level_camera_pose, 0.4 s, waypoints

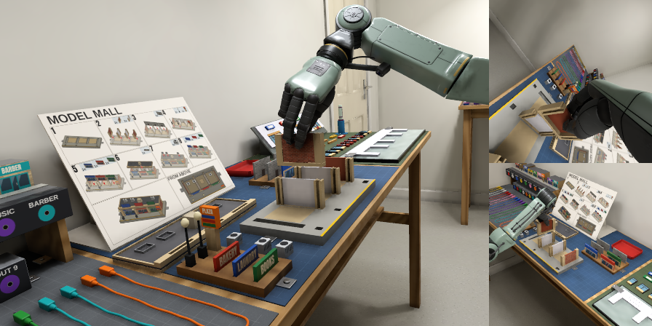R 99 117 740, -37 91 20, -56 -4 -83, 0, tips 19 47 149, 30 67 150, 8 66 150, -13 51 67. Base. Camera 281, -2 21 98, 99 10 0
R525529435463591520444496417000t500500500i500500500m500500500r500500500 B500500500

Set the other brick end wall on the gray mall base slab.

R513538418462590519446495416000t501514496i499494498m500494497r500499501
